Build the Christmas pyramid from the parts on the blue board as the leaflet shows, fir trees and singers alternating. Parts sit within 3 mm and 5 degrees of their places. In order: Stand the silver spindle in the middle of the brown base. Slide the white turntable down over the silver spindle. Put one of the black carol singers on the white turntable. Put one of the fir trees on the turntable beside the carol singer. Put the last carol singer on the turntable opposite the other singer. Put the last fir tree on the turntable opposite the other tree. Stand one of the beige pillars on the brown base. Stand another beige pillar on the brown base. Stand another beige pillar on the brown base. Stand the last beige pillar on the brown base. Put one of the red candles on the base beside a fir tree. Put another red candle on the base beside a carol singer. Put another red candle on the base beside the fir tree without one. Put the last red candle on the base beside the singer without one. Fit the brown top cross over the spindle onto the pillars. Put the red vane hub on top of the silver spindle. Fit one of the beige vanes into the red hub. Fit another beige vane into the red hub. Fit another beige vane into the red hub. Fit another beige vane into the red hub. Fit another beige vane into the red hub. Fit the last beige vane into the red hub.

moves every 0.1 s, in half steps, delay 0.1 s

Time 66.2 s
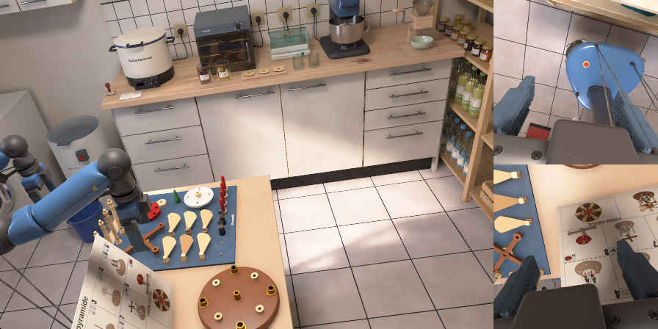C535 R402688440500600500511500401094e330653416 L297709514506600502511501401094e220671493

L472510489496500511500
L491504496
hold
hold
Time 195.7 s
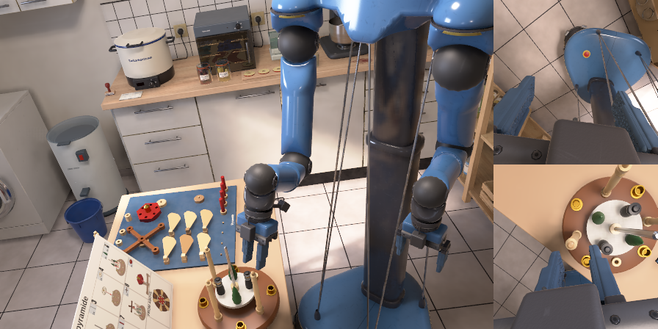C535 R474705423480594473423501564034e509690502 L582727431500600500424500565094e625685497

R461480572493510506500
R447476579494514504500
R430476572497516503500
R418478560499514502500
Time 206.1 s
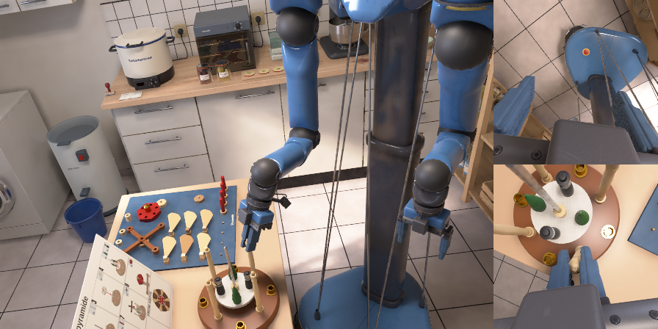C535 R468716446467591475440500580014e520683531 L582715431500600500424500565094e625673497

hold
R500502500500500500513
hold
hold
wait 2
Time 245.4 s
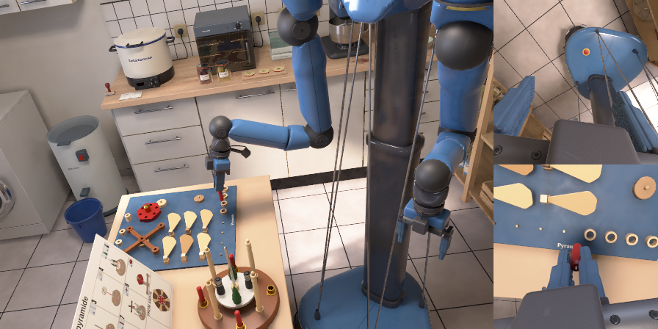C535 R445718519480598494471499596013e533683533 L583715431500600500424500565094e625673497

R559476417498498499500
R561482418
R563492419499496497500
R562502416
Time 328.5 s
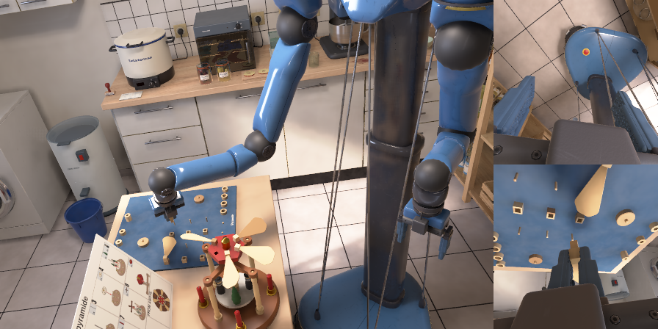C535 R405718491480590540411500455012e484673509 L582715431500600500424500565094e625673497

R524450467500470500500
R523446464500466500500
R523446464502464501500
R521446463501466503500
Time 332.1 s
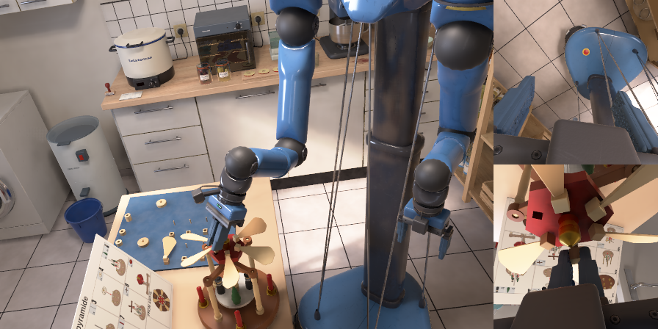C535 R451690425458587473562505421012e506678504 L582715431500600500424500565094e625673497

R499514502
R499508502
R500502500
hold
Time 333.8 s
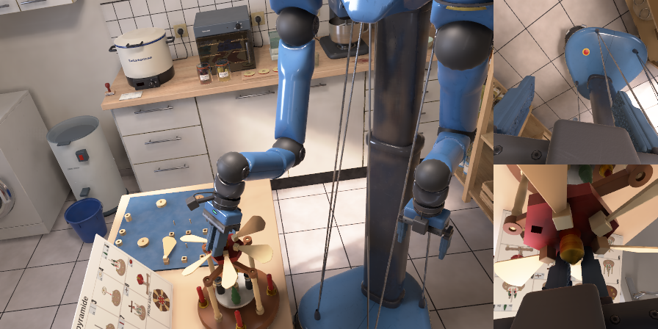C535 R450695425465590472562500421016e505678504 L582715431500600500424500565094e625673497

hold
hold
hold
hold
R505484504
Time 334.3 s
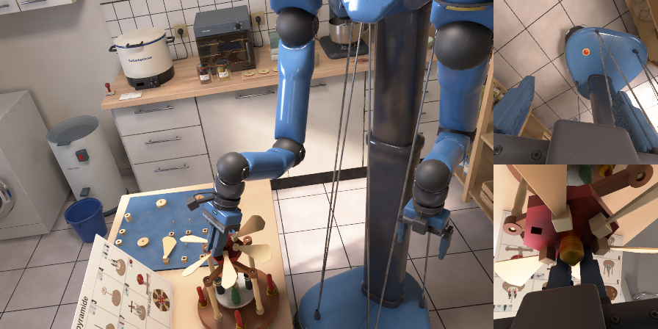C535 R450695425465590472562500421015e505678504 L582715431500600500424500565094e625673497

R511470509
R515464511
R512466512500500500515
R503474512498504499500
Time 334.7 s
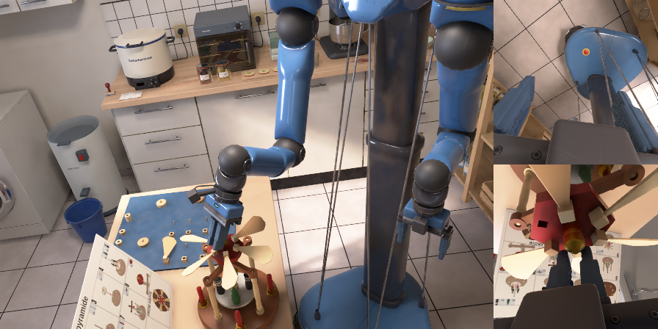C535 R452690427465590472562500421015e505678504 L582715431500600500424500565094e625673497

R493484515496510498500
R479492523494518495500
R466496531493526492500
R459496537493530490500
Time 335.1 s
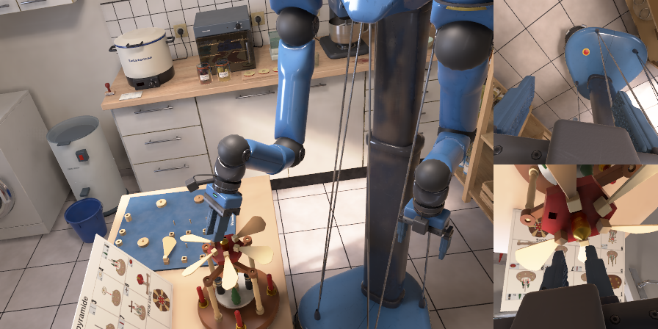C535 R450686431465589472555496417030e504678505 L582715431500600500424500565094e625673497

R458496540494532489500
R458498540494532489500
R458498540492532488500
R459498538490532489500
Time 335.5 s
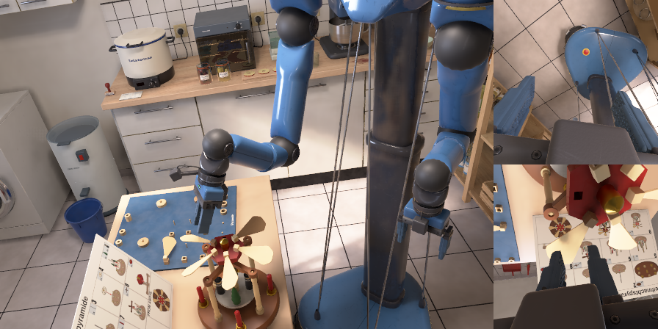C535 R441685439466591476533488407030e501677506 L582715431500600500424500565094e625673497

R457500538489532491500
R459504537490532489500
R462508536491532487500
R466512533492530483500
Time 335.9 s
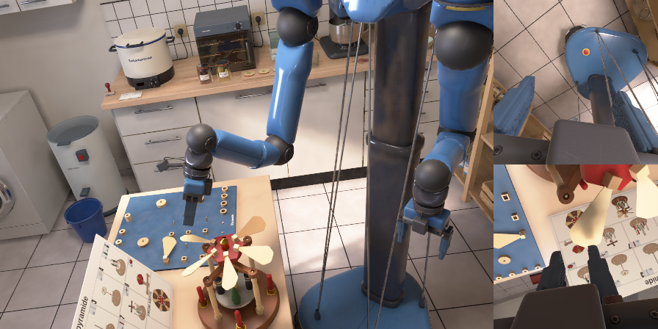C535 R432686448468592477508478403030e497677508 L582715431500600500424500565094e625673497

R468516532493528481500
R472522529494528480500
R474526528492528479500
R476528524492526479500
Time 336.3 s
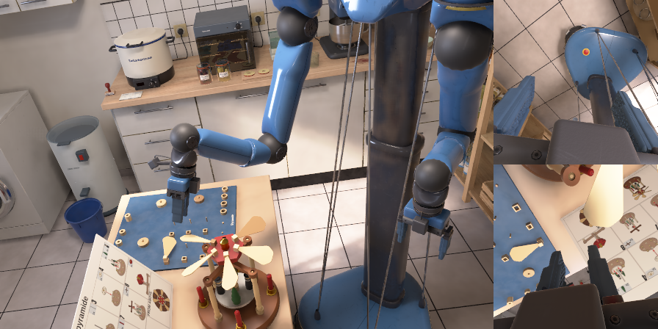C535 R424690455477595477482473405030e492676510 L582715431500600500424500565094e625673497

R479530523493524477500
R479534521493526477500
R479536521490526478500
R480538520490526478500
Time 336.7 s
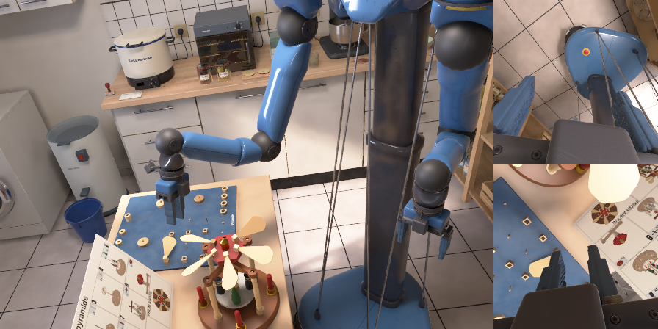C535 R419697460489596475459473413030e487675512 L582715431500600500424500565094e625673497

R483538519492526479500
R484538517492526479500
R484540517492526479500
R482540516492526479500
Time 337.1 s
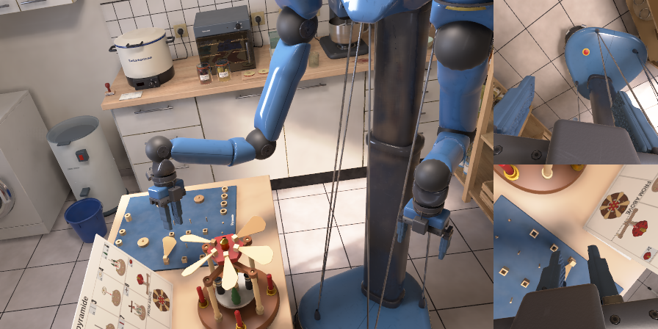C535 R415706464500595470438476426030e484674515 L582715431500600500424500565094e625673497

R482538516492526479500
R481538518491528481500
R479540517490530482500
R479540517490530484500
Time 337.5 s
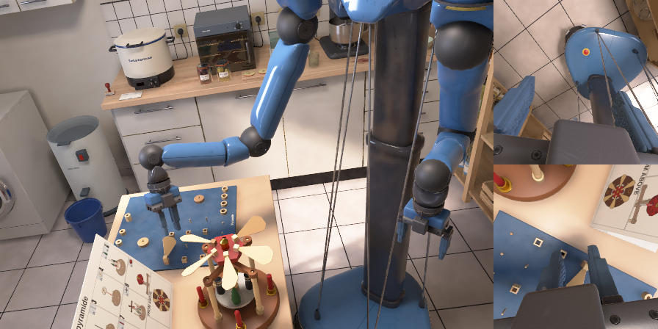C535 R411715468508592463420483442030e480673517 L582715431500600500424500565094e625673497

R478540519487530485500
R477542518486530487500
R476542515487530490500
R475542517487530490500
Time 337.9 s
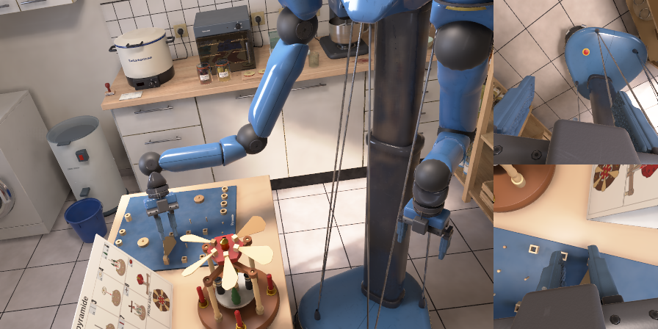C535 R406724472509587452408489463030e478672520 L582715431500600500424500565094e625673497

R477542518487530490500
R477540518487532490500
R477540518487530490500
R478534514488526492500
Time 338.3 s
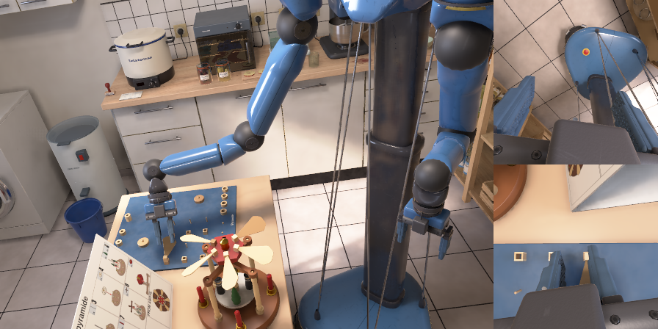C535 R400734476503581442401495487030e476671524 L582715431500600500424500565094e625673497

R482526511490520493500
R492514507495512496500
R499504502
hold
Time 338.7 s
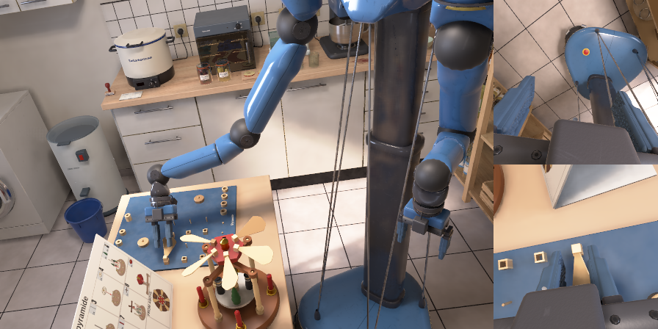C535 R397739478498577436400500503030e473670526 L582715431500600500424500565094e625673497

hold
R500508491500498500500
R499518482500496500500
R499522478
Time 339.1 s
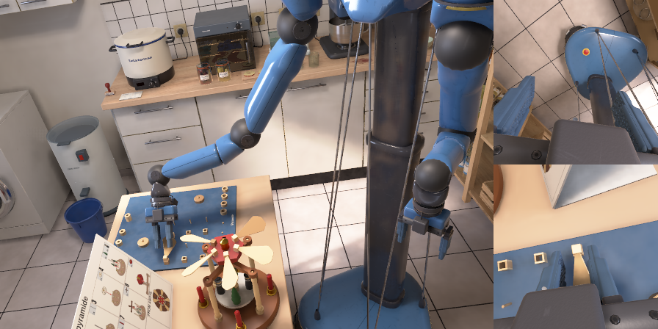C535 R397740477498577436400500503030e473670525 L582715431500600500424500565094e625673497

R499524478500498500500
R500524480
R501518483
R501510492
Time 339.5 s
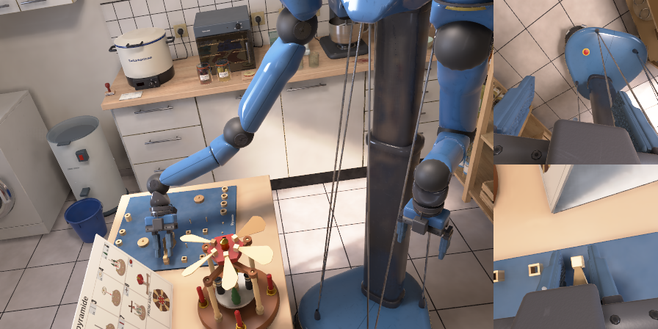C535 R397746472500577436400500501030e468666523 L582715431500600500424500565094e625673497

hold
hold
R500500500500500500470
hold
hold
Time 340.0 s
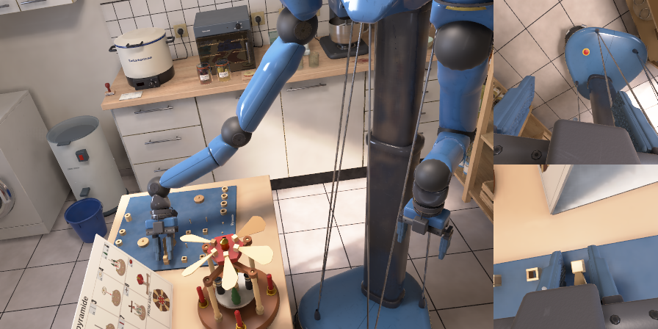C535 R397747471500577436400500501030e467665522 L582715431500600500424500565094e625673497

hold
hold
hold
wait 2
R502484501
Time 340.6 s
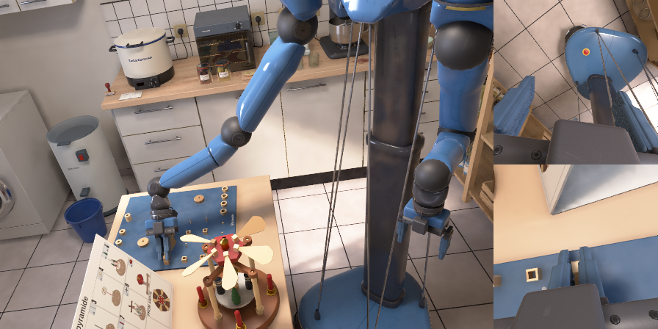C535 R397747471500577436400500501012e467665522 L582715431500600500424500565094e625673497

R504466500
R512454497
R525444494500498500500
R544436489500496500500
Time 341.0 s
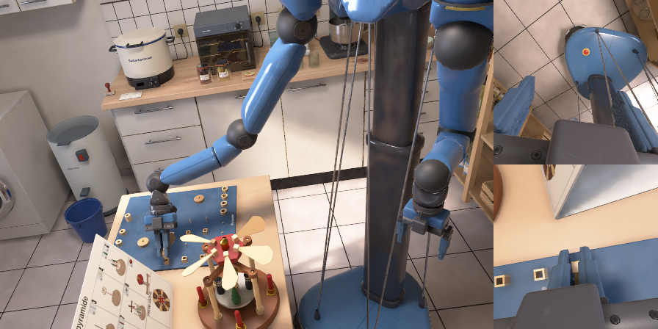C535 R398741471499577436400500501012e472669523 L582715431500600500424500565094e625673497

R559434485500496500500
R562436484500496500500
R559440485500496500500
R547454488
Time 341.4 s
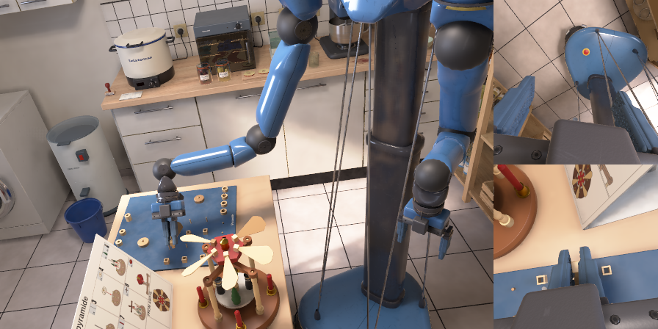C535 R409727469500577437400499499012e487677524 L582715431500600500424500565094e625673497

R530470492499498497500
R516484494
R505496498500498500500
hold
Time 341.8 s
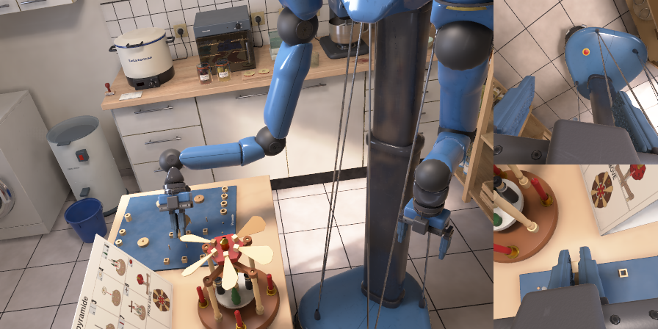C535 R417719467502577437400500497012e493679524 L582715431500600500424500565094e625673497

hold
R512486497
R530468492500498500500
R550450487500496500500
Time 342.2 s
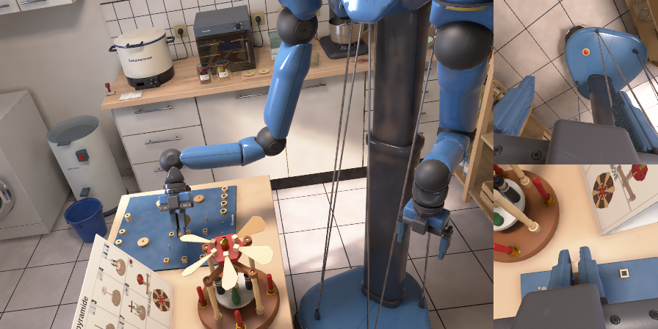C535 R418718466502578437400500497012e493679524 L582715431500600500424500565094e625673497

R566436486503496499500
R574428483503496499500
R576424482500494500500
R576426477501494498500
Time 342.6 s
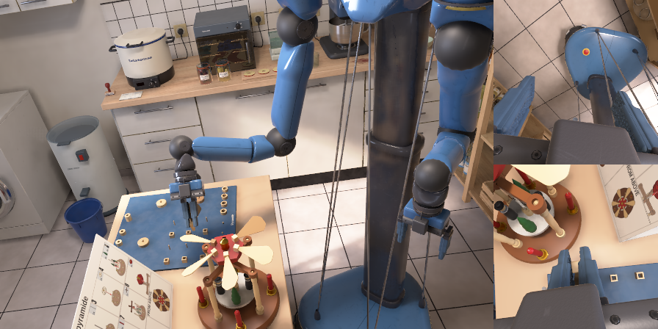C535 R431705463503579438400500494012e501681525 L582715431500600500424500565094e625673497

R576428473501494498500
R571440455503494499500
R564454435503494499500
R548476417503492499500
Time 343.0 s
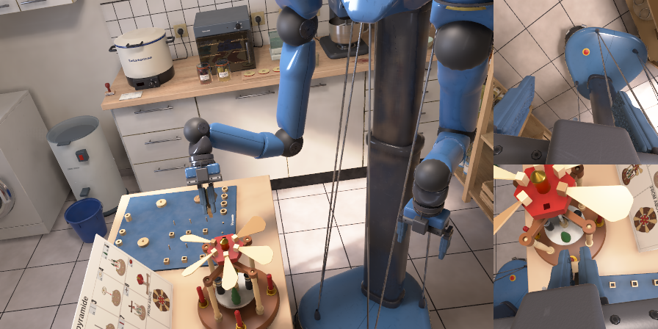C535 R447690457506579440400500490012e506682524 L582715431500600500424500565094e625673497

R531498411503494499500
R518508427502496501500
R510508449
R503504475
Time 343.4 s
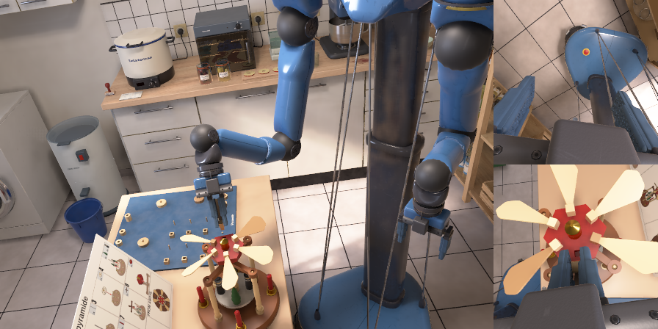C535 R456688439508581442401500486012e503681517 L582715431500600500424500565094e625673497

hold
hold
hold
R501504498501498498500
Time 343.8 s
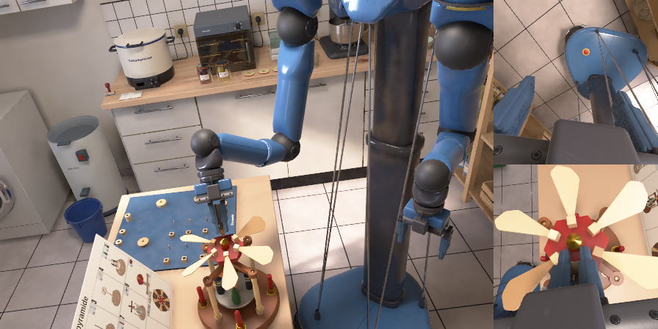C535 R456688436508581442401500486012e503680516 L582715431500600500424500565094e625673497

R502508496
R501510498501500498500
R499514502
R501516503
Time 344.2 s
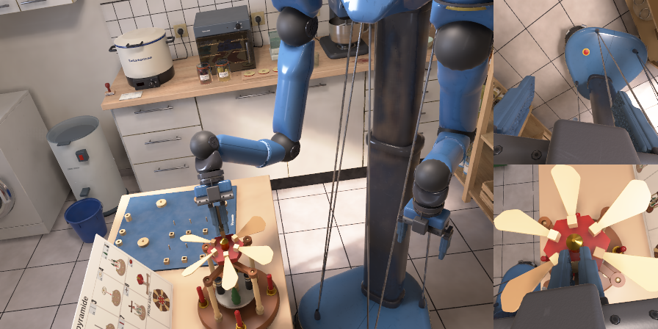C535 R456690435510581442401501485012e503680516 L582715431500600500424500565094e625673497

R501514503
R500508500
hold
hold
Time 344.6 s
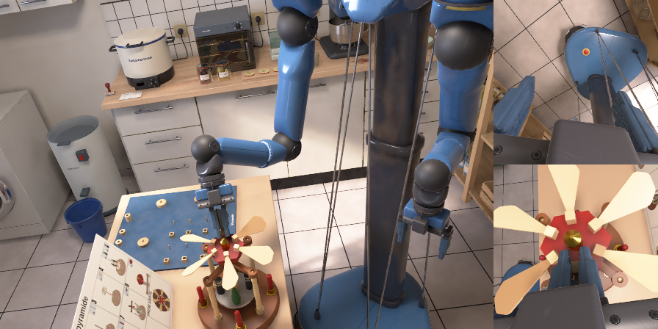C535 R456693436510581442401501485012e504681517 L582715431500600500424500565094e625673497

hold
R499504502496500500500
R500508504491500500500
R500510504491500500500
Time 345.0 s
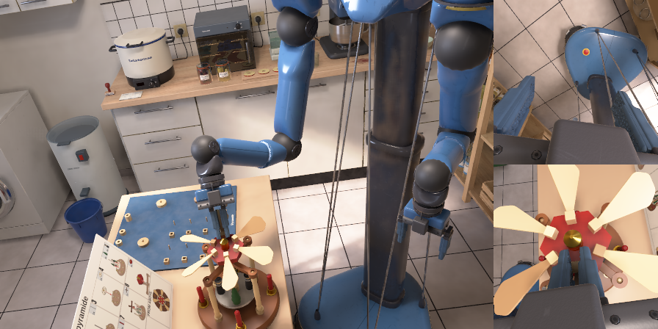C535 R456693435510580441401501485012e504681518 L582715431500600500424500565094e625673497

R500508504494500499500
R499504502496500500500
hold
R500502500
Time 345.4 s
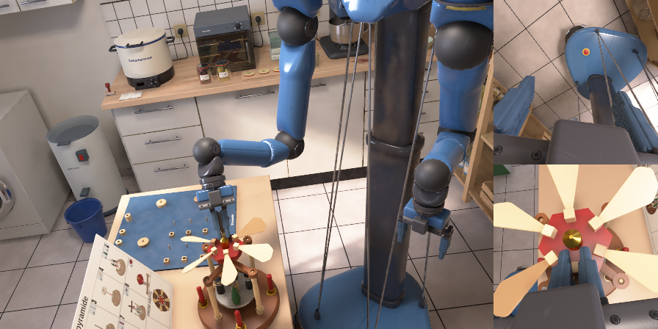C535 R456695436510577437401500485012e507682520 L582715431500600500424500565094e625673497

hold
R500502500500502500500
R500500500500504500500
R502496501501506498500
hold
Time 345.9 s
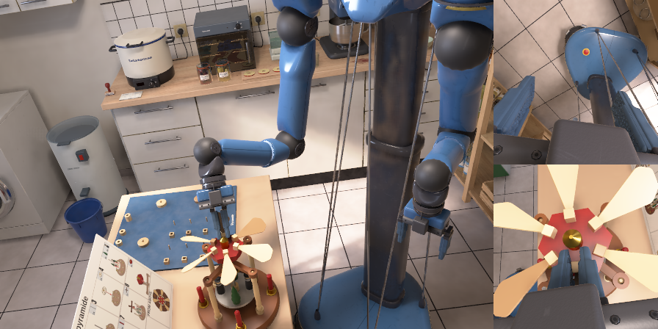C535 R456695436509577436401500486012e507682521 L582715431500600500424500565094e625673497

hold
hold
R500500500500500500510
R500500500500500500503
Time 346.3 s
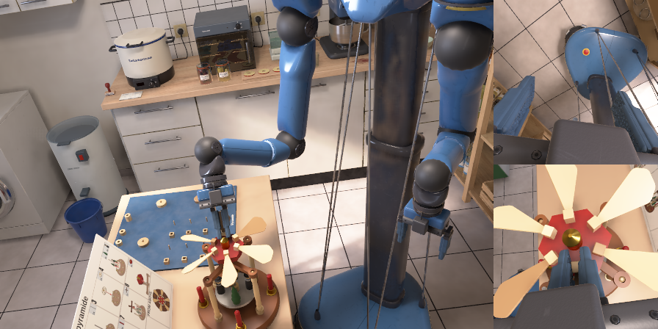C535 R456694436508577436401501488012e507682521 L582715431500600500424500565094e625673497

hold
hold
hold
R500498500
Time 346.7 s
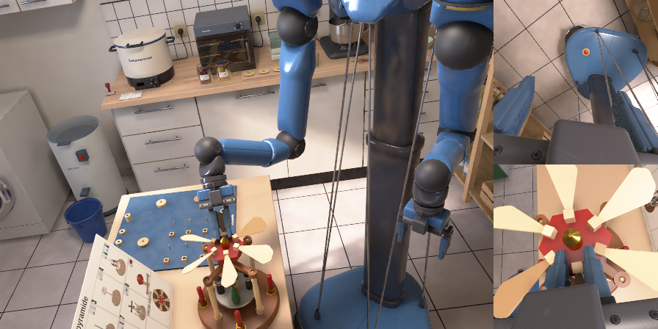C535 R456694436508577436401501488017e507682521 L582715431500600500424500565094e625673497

hold
hold
hold
R500488509
R497476521
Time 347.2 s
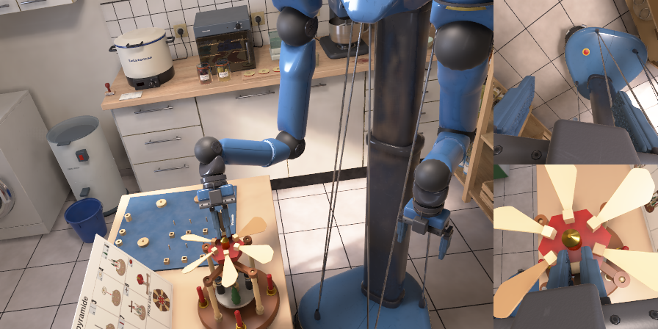C535 R456694437508577436401501488015e507682521 L582715431500600500424500565094e625673497

R495470531499500502500
R493466536499500502540
R487472549498500505540
R478480563496500509540
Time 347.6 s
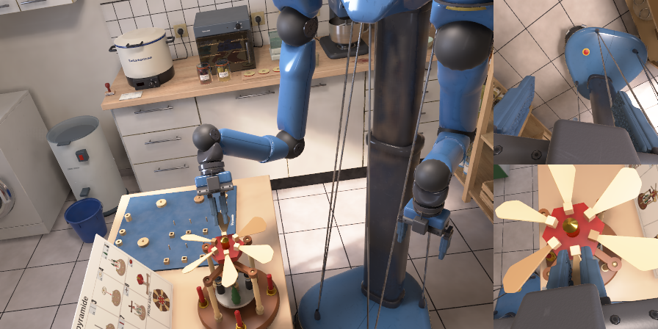C535 R455687444507576436401499488015e507682522 L582715431500600500424500565094e625673497

R470486576495500511540
R466488586492500514540
R464488589491500516540
R465488587493500515539
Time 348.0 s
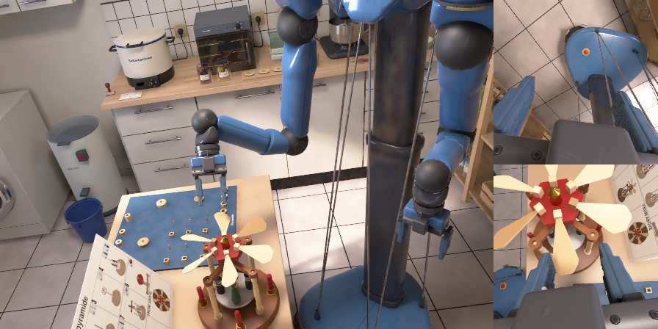C535 R448684462500573432401489489060e510683527 L582715431500600500424500565094e625673497

R467488584494500513500
R470490576494500513500
R476492559495500511500
R483496538497500507500
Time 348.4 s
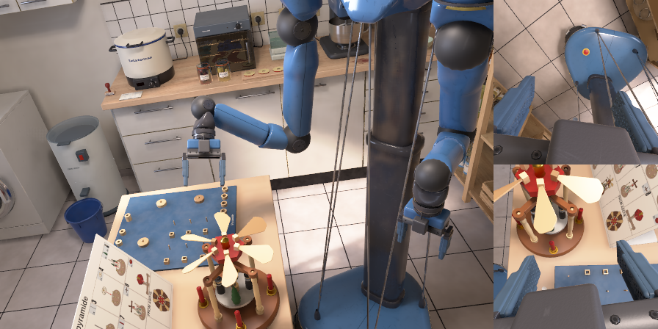C535 R441681479492569428403478490094e513683530 L582715431500600500424500565094e625673497

R492498518
R498498505
hold
hold
